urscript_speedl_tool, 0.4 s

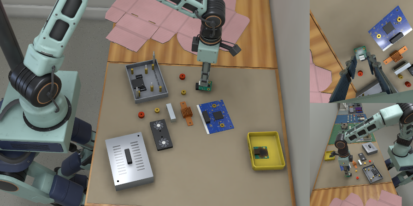R 154 1114 870, 1 100 0, -19 0 -98, 32. Base. Camera 1176, -1 82 57, 100 1 0

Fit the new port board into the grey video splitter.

speedl(in_tool([-0.002, 0.000, 0.011, 0.00, 0.00, 0.00]), a=5)
rq_move(195)
set_base([0.000, 0.000, 0.000])
